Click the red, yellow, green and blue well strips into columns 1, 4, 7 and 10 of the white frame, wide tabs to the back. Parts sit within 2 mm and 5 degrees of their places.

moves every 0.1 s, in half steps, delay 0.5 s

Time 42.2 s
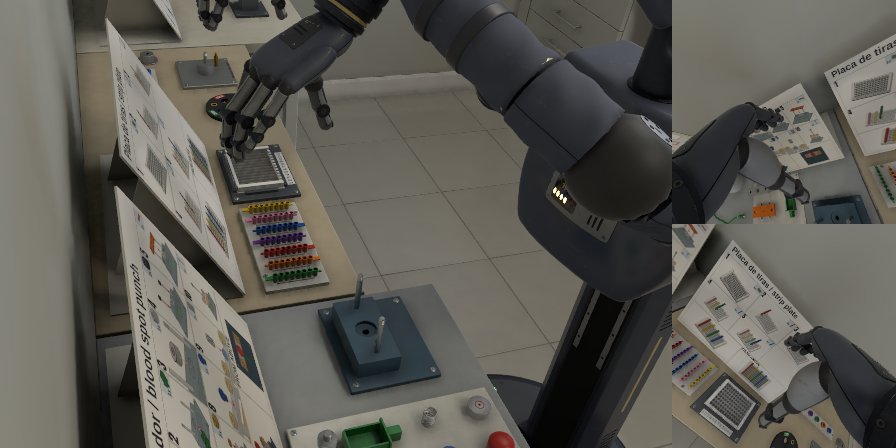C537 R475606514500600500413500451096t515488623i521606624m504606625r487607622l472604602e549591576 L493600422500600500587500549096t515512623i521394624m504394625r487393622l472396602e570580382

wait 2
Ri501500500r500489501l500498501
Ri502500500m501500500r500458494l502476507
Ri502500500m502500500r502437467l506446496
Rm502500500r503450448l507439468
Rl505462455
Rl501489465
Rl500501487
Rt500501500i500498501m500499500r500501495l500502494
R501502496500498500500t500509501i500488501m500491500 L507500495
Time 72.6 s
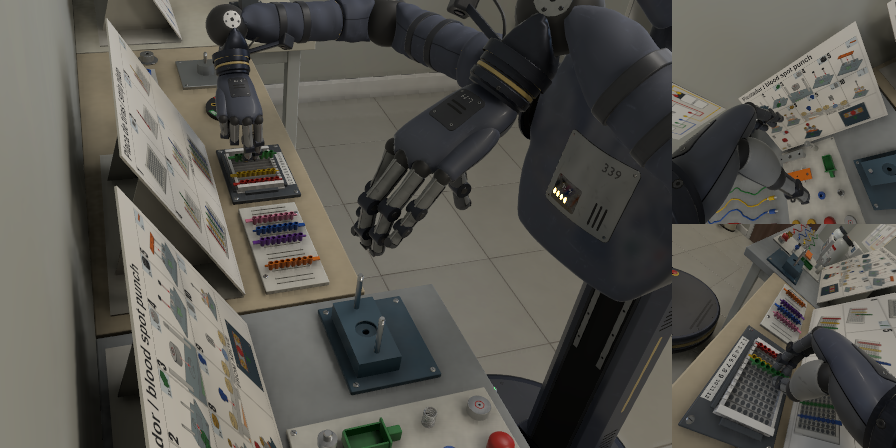C537 R475671521502600494530494405004t515536625i524555625m506555626r490543556l478542551e536627574 L527600387500600500587500549096t515512623i521394624m504394625r487393622l472396602e601583345

hold
hold
R500502500502502502500
R500506498505504503500
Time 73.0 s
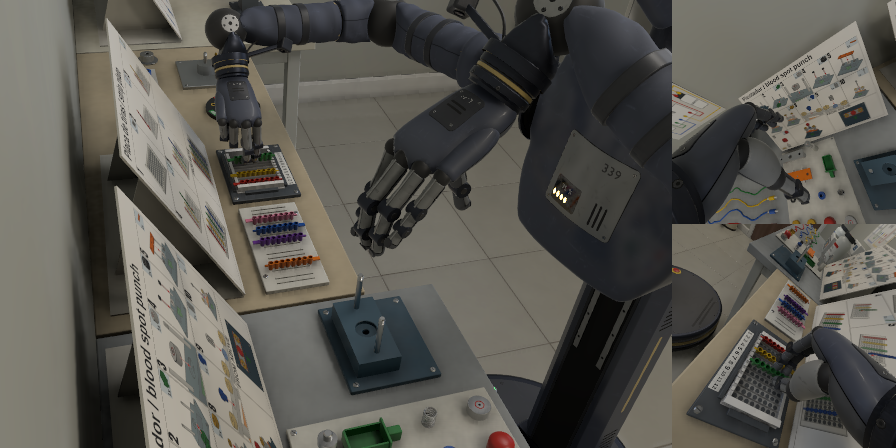C537 R475673522502600494530494405004t515536625i524555625m506555626r490543556l478542551e536627574 L527600387500600500587500549096t515512623i521394624m504394625r487393622l472396602e601583345

R500508498505502503500
R500512498
R500512500502500500500
R500512500
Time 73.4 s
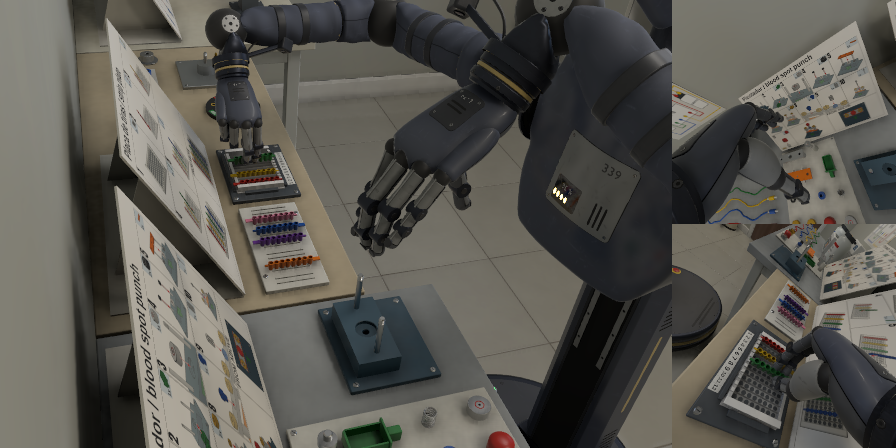C537 R475673522502600494530494405004t515536625i524555625m506555626r490543556l478542551e536627575 L527600387500600500587500549096t515512623i521394624m504394625r487393622l472396602e601583345

hold
hold
hold
Rt501507498i499497499m500496498
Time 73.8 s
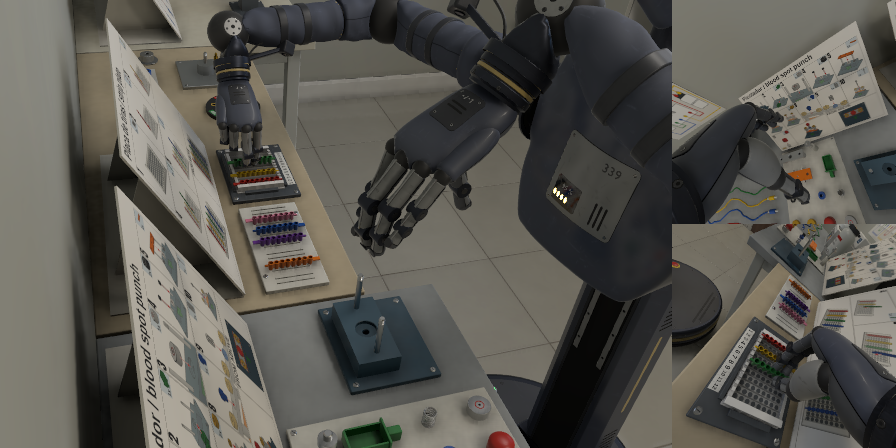C537 R475676522500600497529497404004t515536625i524555625m506555626r490543556l478542551e536627575 L528600387500600500587500549096t515512623i521394624m504394625r487393622l472396602e601583345

R500498500t500501500i500499500m500499500
Rt500498500i500501500m500502500
Rt500497500i500503500m500503500
Rt500496500i500504500m500504500
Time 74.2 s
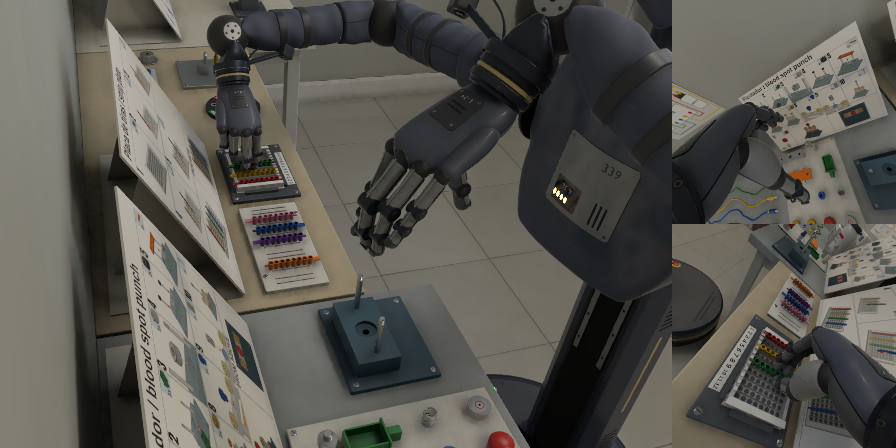C537 R475677522501600498528498404004t515537625i524555625m506555626r490543556l478542551e536627575 L528600387500600500587500549096t515512623i521394624m504394625r487393622l472396602e601583345

R500498502t500496500
R502488502t500495500i500502500m500504500
R503480504502500502500t500498500m500502500
R505482515509498502500t500501500r500498504l500499504
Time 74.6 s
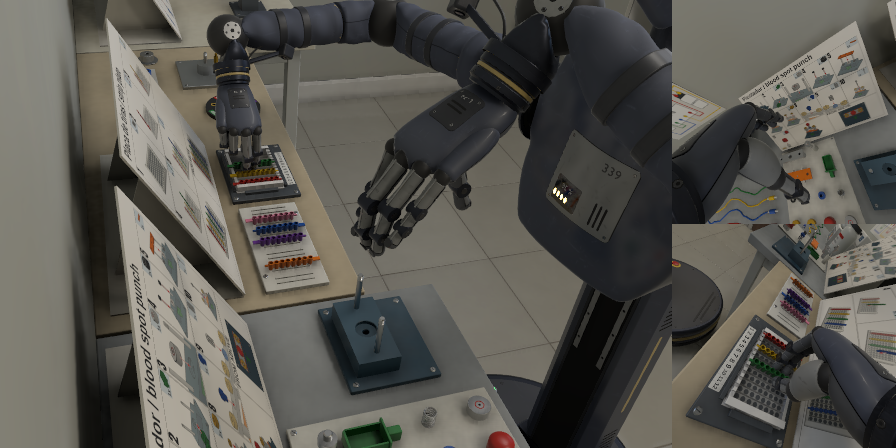C537 R475676522501600498528498404007t515535625i524557626m507557626r490543556l478542551e536627574 L528600387500600500587500549096t515512623i521394624m504394625r487393622l472396602e601583345

R507490525513496504500l500499503
R506498519511498502500r500498507l501498505
R503506507m500499500r500500504l500500503
R500512502r500500504l500500503
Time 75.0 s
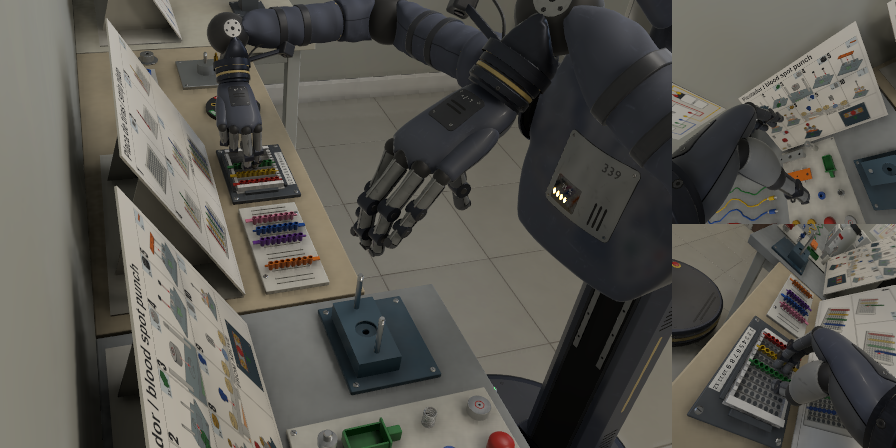C537 R475674522500600498528498404015t515531625i524560626m507561626r490543556l478542551e536625575 L527600387500600500587500549096t515512623i521394624m504394625r487393622l472396602e601583345

R500512500l500500503
R500514502i499501500r500500502l501500502
R498518502m500501500
R496522503r500499501l501499501
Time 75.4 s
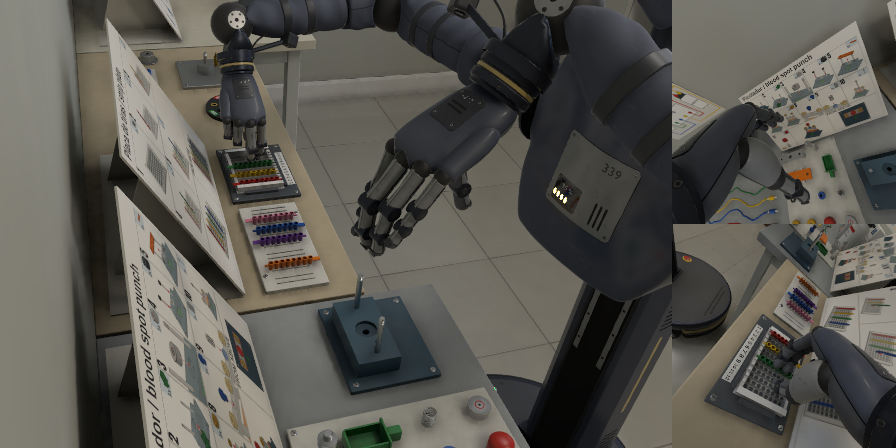C537 R476674526499600505530505405013t515532625i524560626m507561626r490541562l478540556e537620576 L528600387500600500587500549096t515512623i521394624m504394625r487393622l472396602e601583345

R496526503i500503501r500499501l500499501
Ri500504502m500503501
R495524505i501505502
Ri501506502m500504501
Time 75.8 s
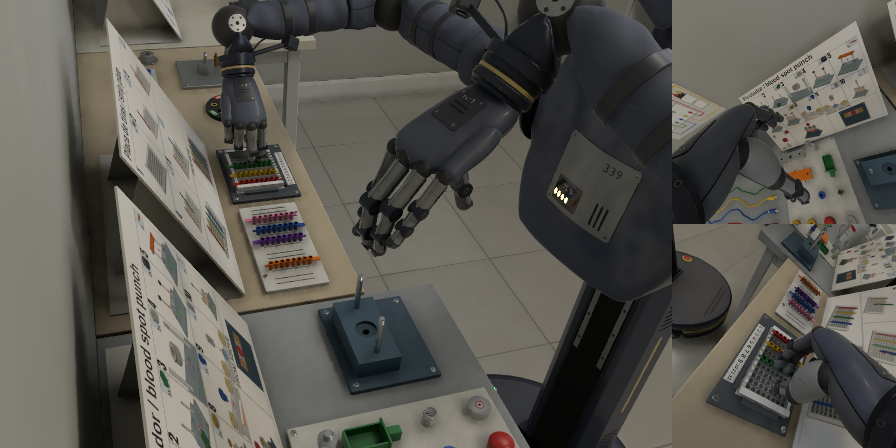C537 R476675526499600505530505405011t515532625i523558625m506559625r490541565l479540558e537620576 L528600387500600500587500549096t515512623i521394624m504394625r487393622l472396602e601583345

Ri501507503m500504502
Rm500504502
R496516503i501508503m500504502
R496510503
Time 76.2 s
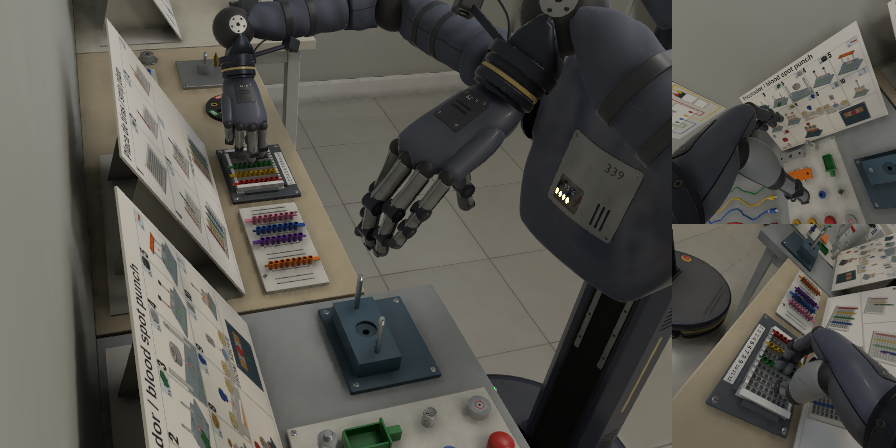C537 R476675526499600504530504405011t515532625i523557624m506559624r490540566l478539559e537620576 L528600387500600500587500549096t515512623i521394624m504394625r487393622l472396602e601583345

R496502501i502508502
R498496498i502508502
R500494498
R502492498m500499500
Ri499497499m500498499
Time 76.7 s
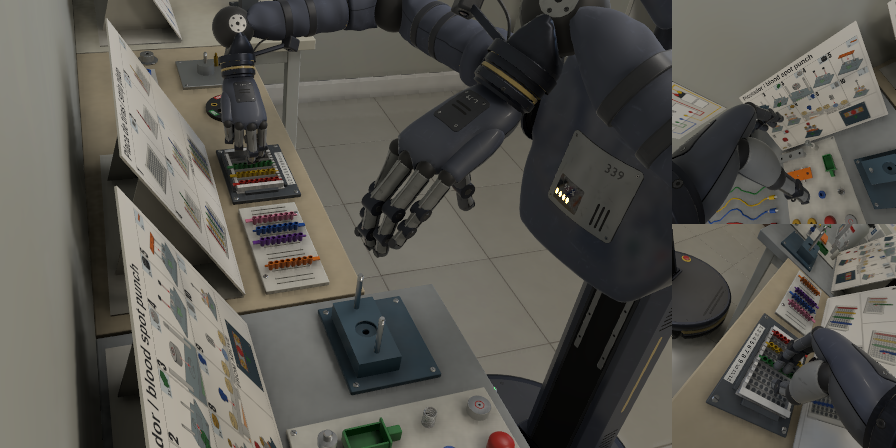C537 R476675526499600504530505405012t515532625i523558625m506561625r490540566l478539559e537620576 L528600387500600500587500549096t515512623i521394624m504394625r487393622l472396602e601583345

R500496500i499494498
Rm500498499
hold
hold
